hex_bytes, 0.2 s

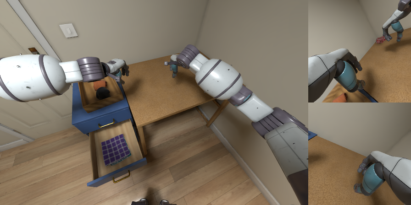R 130 490 654, -1 98 18, -4 -18 98, 43, tips 21 26 153, 30 90 155, 5 90 155. L -178 444 540, 7 95 30, -23 31 -92, 36, tips 21 -30 153, 30 -86 155, 6 -86 155. Base. Head 3 52. Camera 1491, 0 78 62, 100 0 0

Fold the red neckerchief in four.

7768C682F7F37F885EA3380080080080080080080080080085F7AD80A82B80E80CB17800800800800800800800800800800800800800800
